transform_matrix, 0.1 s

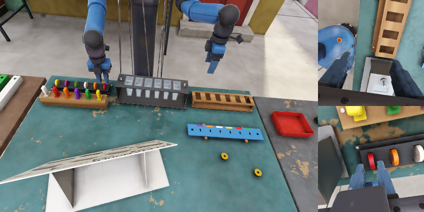R 401 -160 69, 0 2 -100, 0 -100 -2, 24. L 372 343 195, 0 0 -100, 100 -3 0, 72. Base. Camera 1032 87 692, -62 4 -78, -3 100 8
right matrix: 1.000 0.001 -0.001 0.401 0.001 -1.000 0.017 -0.160 -0.001 -0.017 -1.000 0.069; gripper: 0.024
left matrix: 0.031 1.000 0.001 0.372 0.999 -0.031 0.004 0.343 0.004 0.001 -1.000 0.195; gripper: 0.072
base: 0.000 0.000 0.000

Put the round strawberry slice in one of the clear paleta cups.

right matrix: 1.000 0.002 0.004 0.402 0.001 -0.999 0.052 -0.162 0.004 -0.052 -0.999 0.058
left matrix: 0.031 1.000 0.001 0.373 1.000 -0.031 0.004 0.343 0.004 0.001 -1.000 0.195
